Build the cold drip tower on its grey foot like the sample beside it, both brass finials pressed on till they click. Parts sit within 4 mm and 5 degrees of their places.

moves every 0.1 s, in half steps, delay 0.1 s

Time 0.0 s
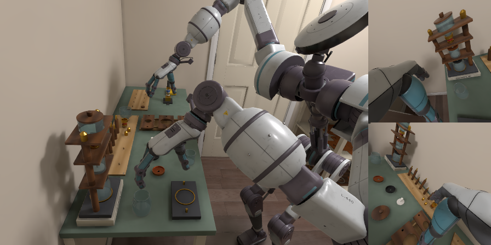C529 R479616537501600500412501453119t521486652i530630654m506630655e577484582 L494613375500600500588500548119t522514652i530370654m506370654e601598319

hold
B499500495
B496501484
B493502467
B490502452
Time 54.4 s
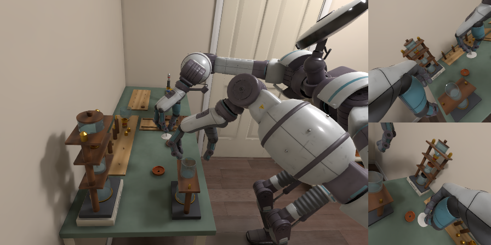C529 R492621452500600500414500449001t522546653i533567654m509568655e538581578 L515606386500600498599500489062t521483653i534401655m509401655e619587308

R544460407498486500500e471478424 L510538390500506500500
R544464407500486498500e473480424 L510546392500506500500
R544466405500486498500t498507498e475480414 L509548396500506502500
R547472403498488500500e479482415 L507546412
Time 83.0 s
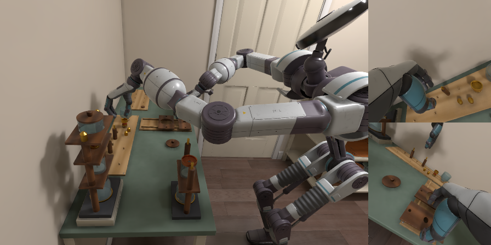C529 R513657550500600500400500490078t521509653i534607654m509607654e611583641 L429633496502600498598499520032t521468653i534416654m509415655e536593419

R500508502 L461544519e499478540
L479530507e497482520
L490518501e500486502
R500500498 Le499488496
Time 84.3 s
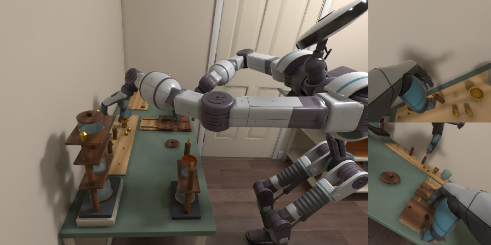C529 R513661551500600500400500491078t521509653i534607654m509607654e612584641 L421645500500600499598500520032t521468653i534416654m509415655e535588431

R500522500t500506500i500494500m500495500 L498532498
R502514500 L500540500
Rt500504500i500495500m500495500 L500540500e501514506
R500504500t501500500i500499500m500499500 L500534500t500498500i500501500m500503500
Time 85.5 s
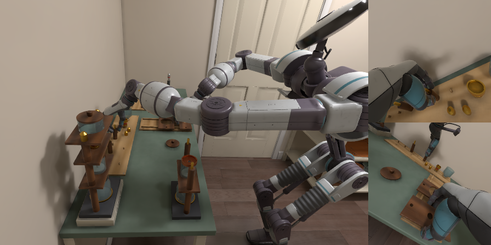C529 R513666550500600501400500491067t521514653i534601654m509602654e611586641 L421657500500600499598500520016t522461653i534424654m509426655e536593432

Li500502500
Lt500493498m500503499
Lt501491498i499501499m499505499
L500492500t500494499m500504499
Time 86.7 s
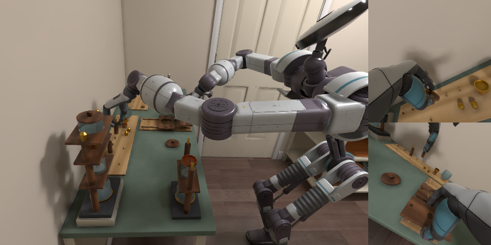C529 R513657548500600501400500491067t521514653i534601655m509602654e610585641 L426643492499600498598501519013t522460653i534427654m509426654e535588416

R499422425 L553442418501506496500t500490497e518480387
R501426413 L553442416501506496500e524480390
R502432409 L553444414500508498500m500506498e528478393
R502436404 L555448414500508498500e534480395
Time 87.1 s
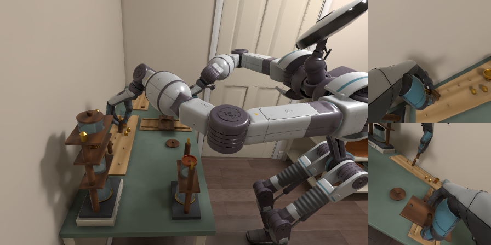C529 R513641534500600501400500491067t521514653i534601655m509602654e599583637 L437630475499600499599501515012t522459653i534427654m509426654e538583391

R501440401 L556448412500508498500e537480400
R501444399500500500500 L555448414501508496500e543480403
R501448399 L556450412501508496500e544482409
R501450397 L556450412500508498500e550484410
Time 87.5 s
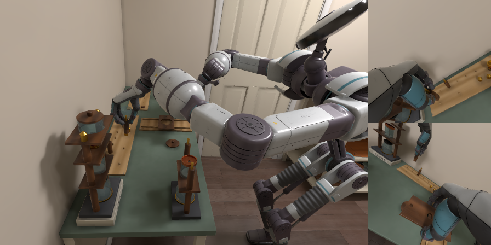C529 R514629514500600500400500491067t521514653i534601655m509602654e579583626 L448619457499600499600501509012t522459653i534427654m509426654e546580370

R501452395 L556452410500508498500e554482412
R501454395500502500500 L556454410500508498500e557482415
R503458396 L558456411500510498500e561484417
R504460394500500500500 L558458411500510498500e562486423
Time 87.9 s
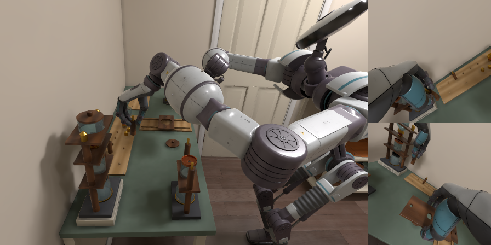C529 R514619493500600500400500492067t521514653i534601655m509602654e559580608 L459609439499600499600501503012t522459653i534427654m509426654e557576351

R502460391 L558456411500508498500e568486424
R502462391 L558458409500508498500e572486427
R502466391 L558460409500508498500e571488434
R502468391 L558462409500508498500e575488437
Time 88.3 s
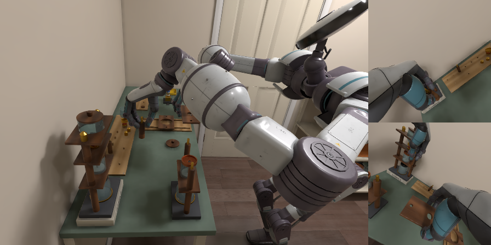C529 R514611470501600500400501492067t521514653i534601655m509602654e542576586 L471600421499600499600501497012t522459653i534427654m509426654e571573335

R500470389 L558462409500508498500
R502474389e463446394 L558468409500508498500
R502474389e471436395 L558464409500508498500
R504476390e476458390 L560466407500508498500
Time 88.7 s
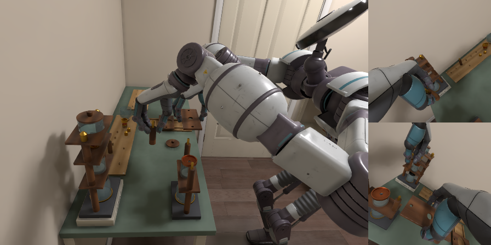C529 R514605447501600501400501492067t521514653i534601655m509602654e532570563 L483593402499600499600500491012t522459653i534427654m509426654e587572322

R504486388e480480389 L560470407500508498500
R500488387e486480387 L558472407500506498500
R500496389e495454397 L558476409500506498500
R503506402e500462409 L560480407500506498500
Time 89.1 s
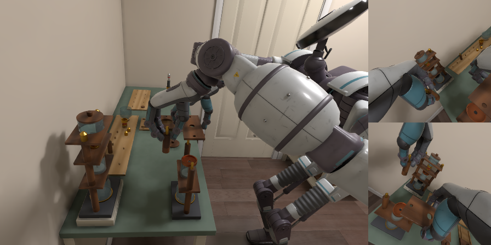C529 R514601424501600501400501492067t521514653i534601655m509602654e528562540 L496586383500600499599500486012t522459653i534427654m509426654e606570312

R502508418e502478424 L561478405500506500500
R501518446e501502448 L560484407
R500516468 L558488409
R498514488 L550496422500502498500
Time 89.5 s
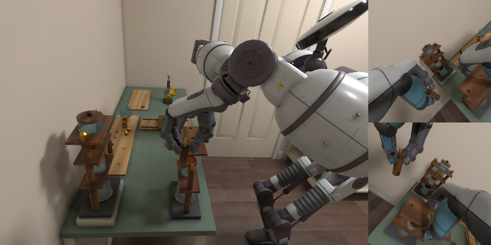C529 R515603406501600501400501492067t521514653i534601655m509602654e528557523 L508582363500600499598500482012t522459653i534427654m509426654e625570305

R501508496 L542502437
R500504500 L528506455
L518510470
hold
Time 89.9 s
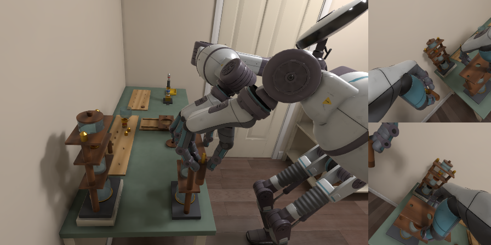C529 R515605405500600501400500492067t521514653i534601655m509602654e528558521 L517582349500600499598500481012t522459653i534427654m509426654e639570303

hold
L500500500
Lt499490497i499503499m500507497
hold
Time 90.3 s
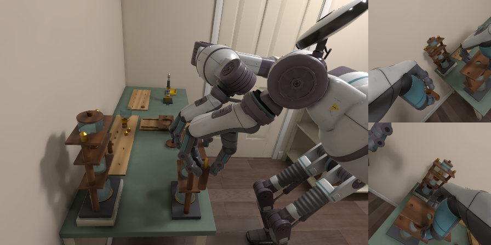C529 R515605405500600501400500492067t521514653i534601655m509602654e528558521 L518583347500600499598499481012t522459653i534427654m509426654e641570303

hold
R496506498500502500500
R493514495500504500500
R493516495
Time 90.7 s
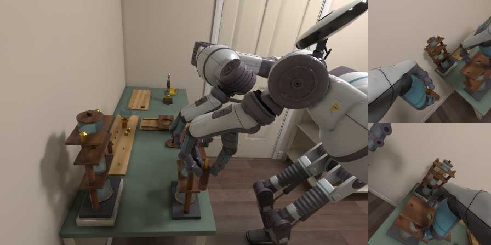C529 R515606404500600500400500492067t521514653i534601655m509602654e528559521 L518583347500600499598499481012t521459653i533427654m509426654e641570302

R496512498
R500510500
R502512502
R500516500
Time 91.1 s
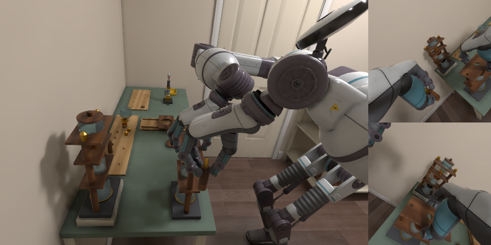C529 R514609404500600501400500494067t521514653i534601655m509602654e528560520 L518583347501600499598499481012t521459653i533427654m509426654e641570302

R500522500
R500526500
R500526500e500506502
R500516500e500500502
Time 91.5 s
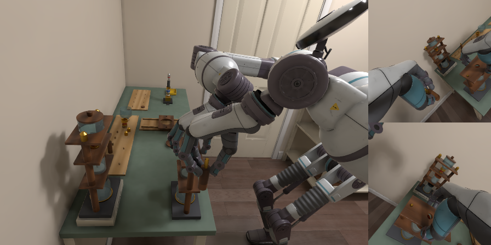C529 R514613404500600501400500494067t521514653i534601655m509602654e527563521 L518583347500600499598499481012t521459653i533427654m509426654e641570303

R500506500e500500500
hold
hold
hold
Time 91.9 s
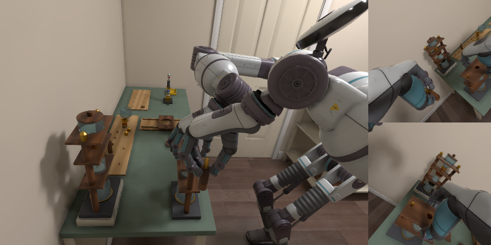C529 R514615404500600501400500494067t521514653i534601655m509602654e527563521 L518583347500600499598499481012t521459653i533427654m509426654e641570302

hold
Rt501509500i499495500m500496500
Rt500503500i500498500m500499500
R500498500t500499500i500501500m500500499
Rm500501500
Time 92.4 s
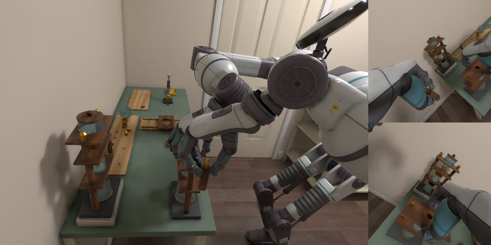C529 R514615404500600501400500494069t521513653i534602655m509602655e527563521 L518583347501600499598499481012t521459653i533427654m509426654e641570302

Ri500501500m500501500 Lt499490497i500502500m499508496
R500498500t500499500i500501500m500501500 L500500502
R500490500t500497500i500503500m500503500 L499502508t499492498m499507497
R500480500t500493500i500506500m500506500 L498504516500498500500t498494498i500501499m500506497
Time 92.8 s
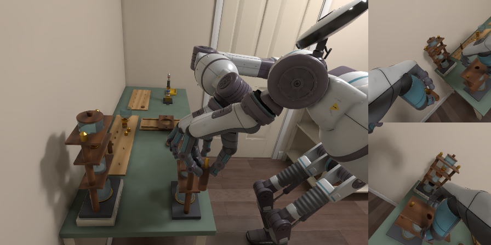C529 R514615404500600501400500494072t521511653i534603655m509604654e527563521 L518583347500600499598499481012t521459653i534426654m509426654e641570302

R499464504t500495500m500505500 L498506530500496500500
R495450509t500498500 L498510544500494500500
R480440530 L496514560500492500500t499493498
R463442554t500503500i499499500m500498500e503466559 L495514570498490500500
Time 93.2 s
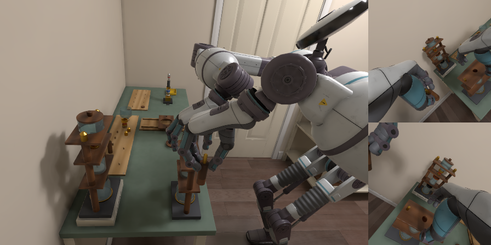C529 R513607405500600500400500494082t521506653i534609655m509609654e528560521 L518585354500600499599499485013t521460653i534427654m509426654e639570303

R448458576500498500500t500506500i499495500m500495500 L494514576498488500500t500491498
R441476585t500509500i500492500m500491500 L492514580500488500500t500490497i499502500m499507497
R438496589t500511500i500490500m500490500 L494516578500488500500t500489497
R436506589500498500500t500511500i500490500m500489500e509512590 L492514576500490500500i499503500e448500510
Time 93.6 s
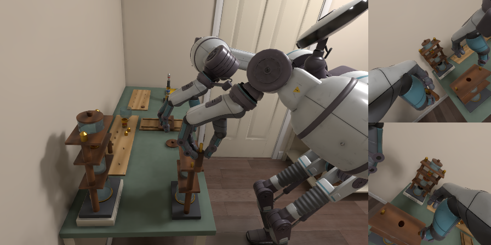C529 R502599421500600500400500492068t521514653i534602655m509602654e528556536 L517588370500600498600499493013t521459653i534426654m509426654e631571304

R438516589t500501500i500499500m500499500e512516592 L495516574500490500500m500508497e450496510
R440520589500498500500t500504500i500498500m500498500e515518591 L495516570500492500500
R440524589500498500500t500499500i500497500m500498500e517522587 L497516554500494500500
R440530587500496500500t500504500m500496500e518528579 L498518534
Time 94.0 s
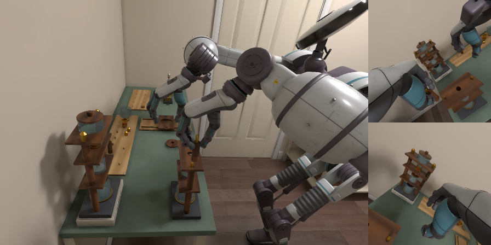C529 R490602439500600500400500491055t521520653i534597655m509596654e531559554 L516591385500600498600500500013t521459653i533427655m509426654e620571307

R441530585t500504500e521526575 L498514516t500491498i500502499m499507497
R443534583500498502500t500501500i500499500e523526573 Lt500493498i500501499m499506497
R443536583500498502500t500501500i500498500e524524568 L500502500
R443538585500498500500i500499500e524528564
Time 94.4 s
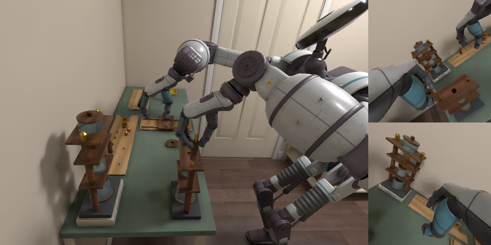C529 R477609457500600500401500489050t521523653i533593655m509593654e535565570 L515594388500600498600500501013t521459653i534426654m509426654e617571308

R441538585500498500500e526524562 Lm500506498
R441542583500498500500e527524558
R443540581e526524552
R443544581500498500500e524526545
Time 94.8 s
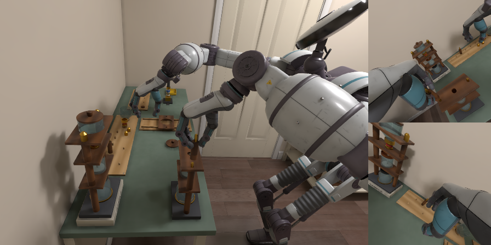C529 R465617474500600500401500487049t521523653i533592655m509593654e540570582 L515593388500600499600500500013t521459653i534426654m509426654e617571308

R443544581500496502500e525526543
R443542583e523522539 L500500500
R445548584500498500500e522524535
R445544580e519522529
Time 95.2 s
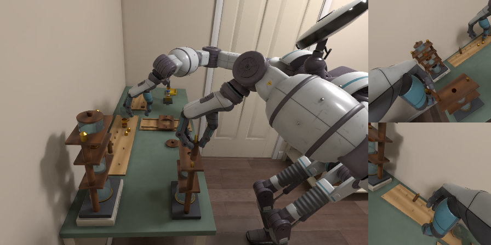C529 R454626492500600500401500485049t521523653i533592655m509593654e545575591 L515594388500600499600500500013t521459653i534426654m509426654e617571308

R445546580500498502500e519524527
R445550580500498502500e514522520
R443546581e514520518
R445550582500498500500e509522511
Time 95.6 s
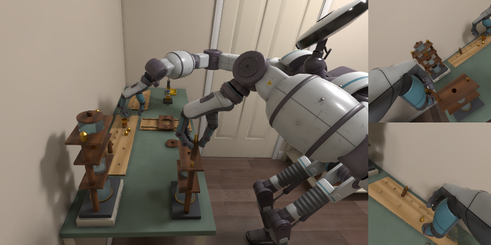C529 R442636508500600500401500483049t521523653i533592655m509593654e549579596 L515594388500600499600500500013t521459653i534426654m509426654e617571308

R445548580e509522509
R448548578e505522505
R455544567500500502500e504520502
R463536554e504518501
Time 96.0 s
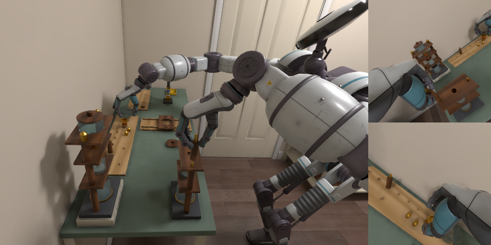C529 R431646525500600500402500483049t521523653i533592655m509593654e550584597 L515594388500600498600500500013t521459653i534426654m509426654e617572308

R478526533e500510498
R488516517
hold
R500502502
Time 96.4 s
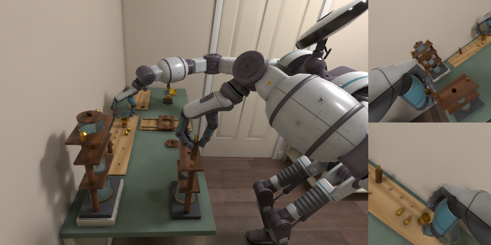C529 R427651531499600500402499482049t521523653i533592655m509593654e550586597 L515594388500600498600500500013t521459653i534426654m509426654e617571308

hold
hold
hold
R498512500 L498512500
R498526500 L498522500
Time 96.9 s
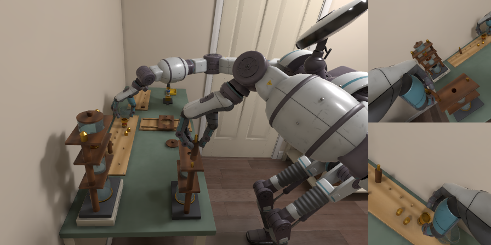C529 R427651531499600500402499483049t521523653i533592655m509593654e550586597 L515594388500600499600500500013t521459653i534426654m509426654e617571308

R498534500 L498524500
R500530498t500502500i500497500m500499500 L498518502
R500522498t500505500i500494500m500495500 L500518502
R500512500i500494500 L500520500
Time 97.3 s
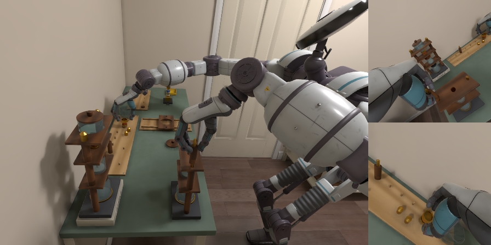C529 R426657531499600500402499483048t521524653i533592655m509593654e550589596 L515598388500600499600500501013t521459653i534426654m509426654e618573307

R500506500t500504500i500494500m500495500 L500518498
Rt500504500i500494500m500495500 L500512500
Rt500504500i500494500m500495500 L500506500
Rt500504500i500494500m500495500 L500504500
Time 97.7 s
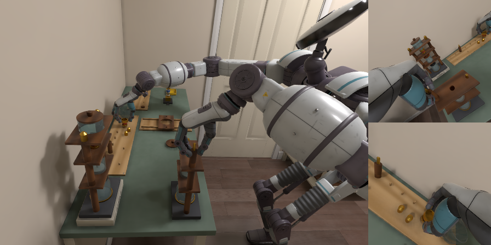C529 R426658531499600500402499483035t522529653i533584655m509586654e550590596 L515601388500600498600500500013t521459653i534426654m509426654e618574307

Rt500501500i500498500m500499500
Rt500505499i500497499m500499499
Rt501510497i499496498m500497498
Rt501512497i499494498m500495498
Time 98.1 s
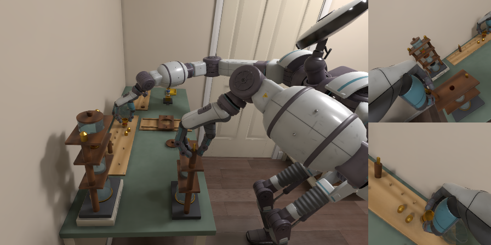C529 R426658531499600500402499483032t522530654i534581655m509584654e550590596 L515602388500600499600500500013t521459653i534426654m509426654e618574307

Lt500495499m500504498
R500492500t501511498i499493499m500494499 Lt500498500i500501500m500502500
R500482500 L500498500t500501500i500499500m500499500
R500466498i499493498
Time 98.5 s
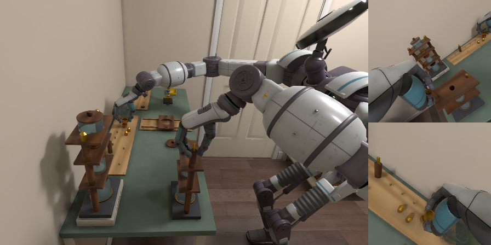C529 R426658531499600500402499483030t522532653i534580655m509584654e550590596 L515602388500600498600500500014t521460653i534426654m509426654e618574307

R503456492 Li500499500m500499500
R509442477500498498500e494468499 Lt500501500i500498500m500499500
R516434458500496498500 L502498500t500503500i500497500m500497500
R524430437502494500500 L502490500t500506500i500495500m500493500
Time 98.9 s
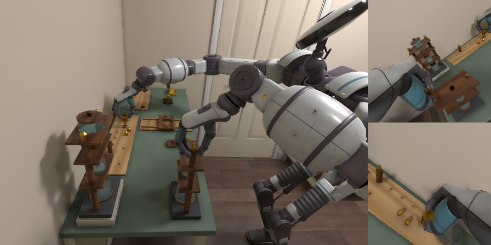C529 R427650529499600500402499482029t522532653i534580655m509583655e550586597 L515602388500600498600500500017t521461653i534425654m509424655e618574307

R532432423502492500500 L500480500t500504500i500495500m500494500
R535434416500490500500e488470484 L500462500m500497500
R537440416500490498500e488472482 L500444500
R541444415500490498500e486476480 L501422496t501500500
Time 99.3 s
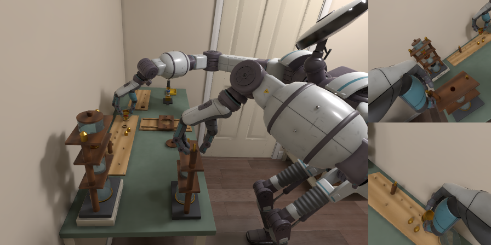C529 R433636514499600500403499477029t522532653i534580655m509583655e548581595 L515598388500600499600500500027t521466653i534419654m509418655e617573307

R543448413500490498500e483478476 L501414490500502500500
R546448411500488500500e487476478 L505426464500506500500
R547448413500488500500e485476476 L506454436500508500500
R550452412500486498500e485478474 L508504420500508500500
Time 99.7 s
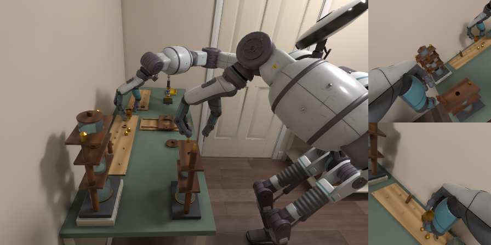C529 R442625497499600501405500470029t522532653i534580655m509583655e545575590 L515582385500600498600500499028t521466653i534419654m509418655e616569308

R552456410500486498500e482478467 L508550418500510500500
R552454412498488498500e484478470 L506576424500510500500
R556460412498488498500e482480465 L505586430502510500500
R555462414500488498500e482480463 L504590438502510500500
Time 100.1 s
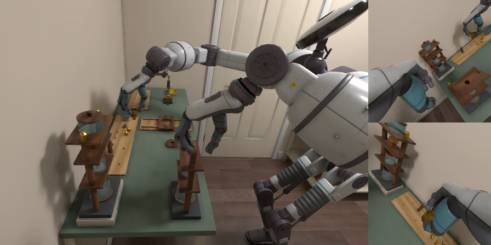C529 R452615478500600500408500461029t522532653i534580655m509583655e541571584 L517588369500600498600500492028t521466653i534419654m509418655e630571304

R558458413500486500500e483478461 L504588440500510502500
R559464415500486500500e483478460 L505594442500510502500
R562464413500486500500e483478458 L505590444500508502500
R563466415500488498500e484478456 L504580452
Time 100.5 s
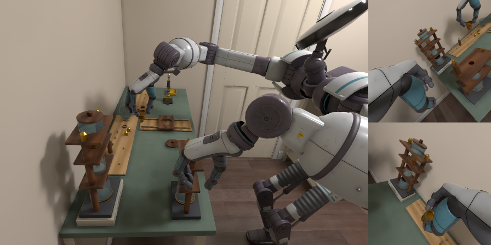C529 R464608460500600501412500452029t522532653i534580655m509583655e537567576 L517607356500600499599500484028t521466653i534419654m509418655e644573302

R565472416500488498500e484480454 L505568462500502500500
R565468416498488500500 L503548476
R567472416498488500500 L502532486
R569476420500490498500 L501516494
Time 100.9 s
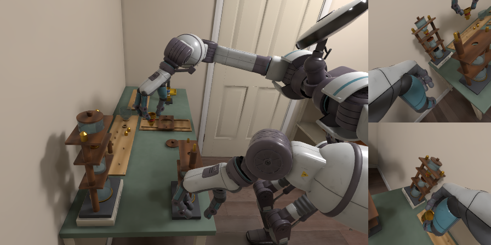C529 R478601442500600500417500445029t522532653i534580655m509583655e534562566 L518621348500600499598500482028t521466653i534419654m509418655e650574302

R571478418500490498500e487476444
R575480419500490500500 L500500500
R577484419500490500500
R579492421500492500500
